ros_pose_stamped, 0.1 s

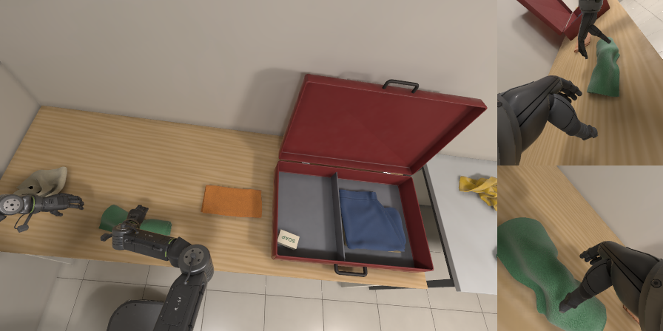R 527 21 857, 0 0 -100, 99 11 0, 81, tips 12 -10 103, 18 87 105, 3 89 105, -11 90 103, -24 88 86. L 531 265 903, 3 -6 -100, -47 88 -7, 64, tips 12 -1 104, 18 -78 105, 3 -78 105, -11 -78 102, -23 -79 90. Base. Camera 277 -328 1965, 45 -7 -89, 7 -99 12
right_pose: {position: {x: 0.5267, y: 0.0211, z: 0.8565}, orientation: {x: 0.668, y: 0.744, z: 0.000, w: 0.002}}
right_gripper: {position: 0.0806}
right_thumb: {thumb_x: 0.0123, thumb_y: -0.0101, thumb_z: 0.1034}
right_index: {index_x: 0.0179, index_y: 0.0874, index_z: 0.1048}
right_middle: {middle_x: 0.0030, middle_y: 0.0892, middle_z: 0.1054}
right_ring: {ring_x: -0.0109, ring_y: 0.0901, ring_z: 0.1025}
right_little: {little_x: -0.0236, little_y: 0.0876, little_z: 0.0859}
left_pose: {position: {x: 0.5313, y: 0.2654, z: 0.9025}, orientation: {x: -0.244, y: 0.969, z: -0.035, w: 0.009}}
left_gripper: {position: 0.0639}
left_thumb: {thumb_x: 0.0121, thumb_y: -0.0011, thumb_z: 0.1045}
left_index: {index_x: 0.0179, index_y: -0.0775, index_z: 0.1052}
left_middle: {middle_x: 0.0033, middle_y: -0.0775, middle_z: 0.1048}
left_ring: {ring_x: -0.0109, ring_y: -0.0778, ring_z: 0.1024}
left_little: {little_x: -0.0234, little_y: -0.0790, little_z: 0.0903}
base: {forward: 0.0000, left: 0.0000, turn_left: 0.000}

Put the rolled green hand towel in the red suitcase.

right_pose: {position: {x: 0.5240, y: -0.0228, z: 0.8608}, orientation: {x: 0.668, y: 0.744, z: -0.001, w: 0.001}}
right_thumb: {thumb_x: 0.0124, thumb_y: -0.0102, thumb_z: 0.1033}
right_index: {index_x: 0.0180, index_y: 0.0892, index_z: 0.1041}
right_middle: {middle_x: 0.0031, middle_y: 0.0894, middle_z: 0.1054}
right_ring: {ring_x: -0.0108, ring_y: 0.0900, ring_z: 0.1025}
right_little: {little_x: -0.0236, little_y: 0.0876, little_z: 0.0861}
left_pose: {position: {x: 0.5313, y: 0.2651, z: 0.9026}, orientation: {x: -0.244, y: 0.969, z: -0.035, w: 0.009}}
left_thumb: {thumb_x: 0.0121, thumb_y: -0.0010, thumb_z: 0.1045}
left_index: {index_x: 0.0179, index_y: -0.0777, index_z: 0.1052}
left_middle: {middle_x: 0.0033, middle_y: -0.0777, middle_z: 0.1048}
left_ring: {ring_x: -0.0109, ring_y: -0.0780, ring_z: 0.1024}
left_little: {little_x: -0.0234, little_y: -0.0790, little_z: 0.0904}
base: {forward: 0.0001, left: 0.0001, turn_left: 0.000}
